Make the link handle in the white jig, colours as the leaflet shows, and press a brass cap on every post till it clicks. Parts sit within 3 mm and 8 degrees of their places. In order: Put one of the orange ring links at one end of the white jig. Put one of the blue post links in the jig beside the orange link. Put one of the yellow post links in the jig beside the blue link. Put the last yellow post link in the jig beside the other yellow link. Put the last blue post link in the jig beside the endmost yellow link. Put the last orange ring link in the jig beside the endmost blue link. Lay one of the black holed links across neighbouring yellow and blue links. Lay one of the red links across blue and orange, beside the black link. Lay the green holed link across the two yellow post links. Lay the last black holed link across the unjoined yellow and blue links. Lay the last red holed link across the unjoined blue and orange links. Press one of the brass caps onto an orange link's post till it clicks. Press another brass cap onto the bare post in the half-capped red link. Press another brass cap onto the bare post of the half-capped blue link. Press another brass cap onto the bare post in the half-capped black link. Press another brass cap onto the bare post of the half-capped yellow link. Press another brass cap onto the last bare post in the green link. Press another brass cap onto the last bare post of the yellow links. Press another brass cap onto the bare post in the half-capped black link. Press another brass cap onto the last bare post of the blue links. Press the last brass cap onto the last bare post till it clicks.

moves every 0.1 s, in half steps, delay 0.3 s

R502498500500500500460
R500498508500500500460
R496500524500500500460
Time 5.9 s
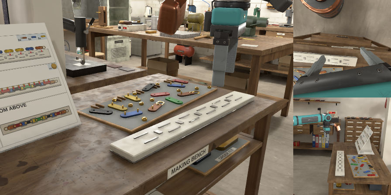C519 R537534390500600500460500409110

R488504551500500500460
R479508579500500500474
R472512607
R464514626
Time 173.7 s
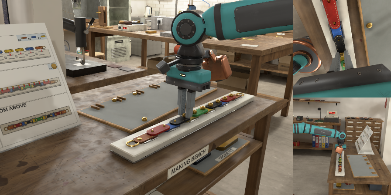C519 R526573436500600500426500568014

hold
R502504500
R502498500500500500511
hold
R502494498500500500500
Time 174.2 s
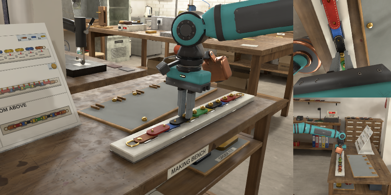C519 R526573436500600500426500568014

hold
hold
hold
R502486498
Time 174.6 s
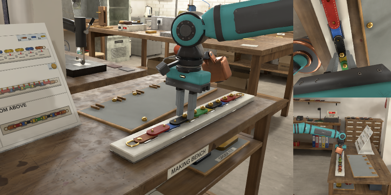C519 R526573436500600500426500568025

R500476502
R493470513
R482472529
R467480555500498500500
R453486579500496500500
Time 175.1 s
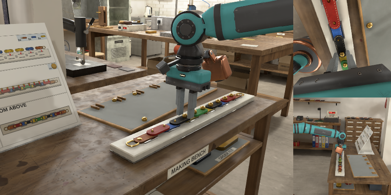C519 R526571436500600500426500568025

R438490600500494500500
R429492617500494500500
R425496626500494500500
R423498630500494500500
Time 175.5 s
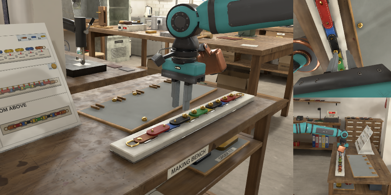C519 R520569446500600500426500567025

R422498632502494500500
R420498632502494500500
R422498634502494500500
R423500630502494502500
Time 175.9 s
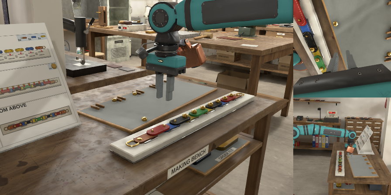C519 R510568463500600499424501564025

R428504623500494502500
R435510610500494502500
R447516588
R462520564502496500500
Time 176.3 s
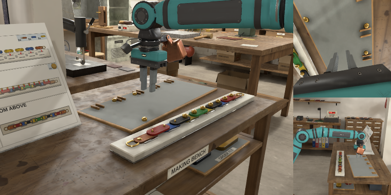C519 R498568482500600500422500562025

R477514536502498500500
hold
hold
hold
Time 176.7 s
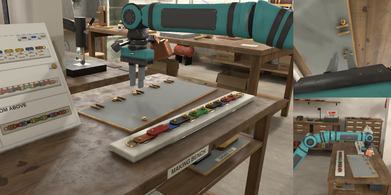C519 R490571496500600499420501560025

R500498500
hold
R500500498
R500512498
R502524500
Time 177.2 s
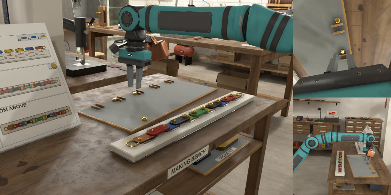C519 R489572498500600500420500560025

R502532500
R502530500
R502522498
R502514498
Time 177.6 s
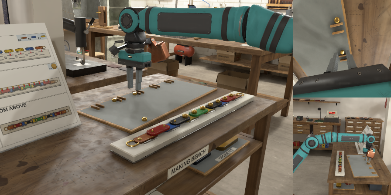C519 R489575498500600500420500560025

hold
hold
hold
R501498496500500500475
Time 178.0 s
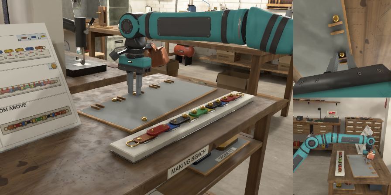C519 R489578498500600500420500560025

hold
hold
hold
hold
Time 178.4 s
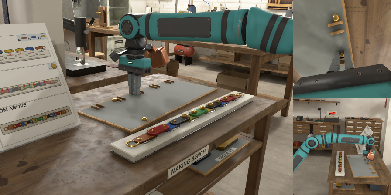C519 R489578498500600500420500560014

hold
R500484498
R503472496
R507458485
R514450468
R523450443
R534456419
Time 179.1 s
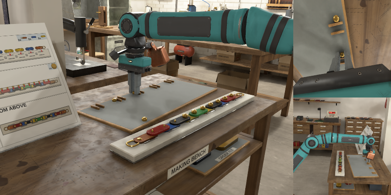C519 R489576498500600500420500560014

R544468396
R549480381
R555488372
R555492368
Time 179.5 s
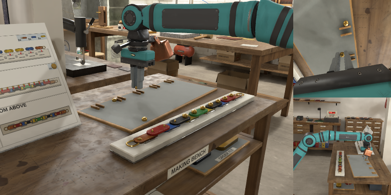C519 R493570488500600500420500560014

R556494366
R557496368
R555498368
R557498368
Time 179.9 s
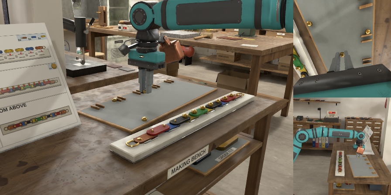C519 R501568469500600500420500560014

R558498366
R557498368
R553498378
R547500389
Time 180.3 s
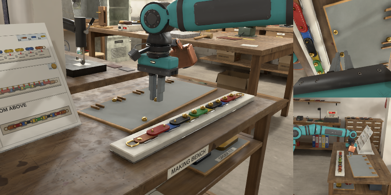C519 R509569450500600500420500560014

R539502412
R529504434
R518502461
hold
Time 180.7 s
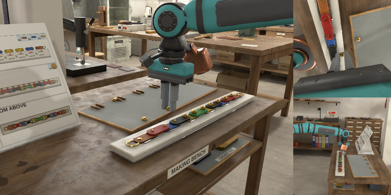C519 R516569433500600500420500560014

hold
hold
hold
hold
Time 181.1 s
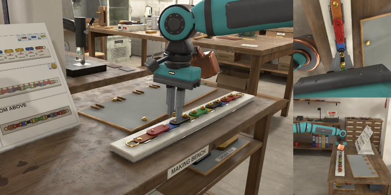C519 R518569428500600500420500560014

R504502501
R504506501
R504510501
R504512501
R502512500
R502512500
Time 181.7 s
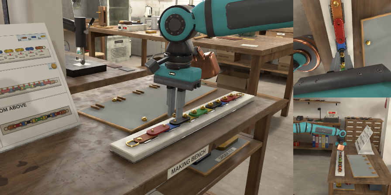C519 R518570428500600500420500560014

R502512498
R502514498
R502514498
R502512500
